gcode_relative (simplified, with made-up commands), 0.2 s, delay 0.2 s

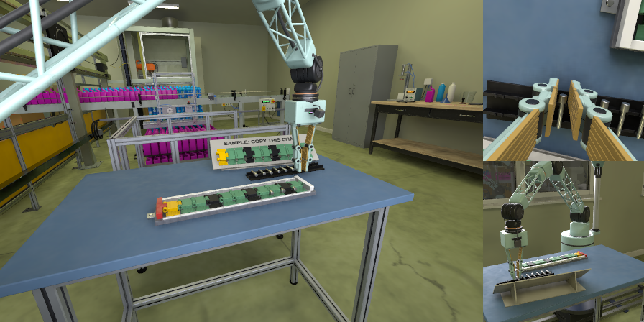R 558 -768 36, 0 0 -100, -1 100 0, 16. Camera -152 -304 324, 91 -29 -31, -31 -95 -3

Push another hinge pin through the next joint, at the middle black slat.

G91 G1 X0.0 Y0.0 Z0.0 A0.0 B0.0 C0.0 S0.4
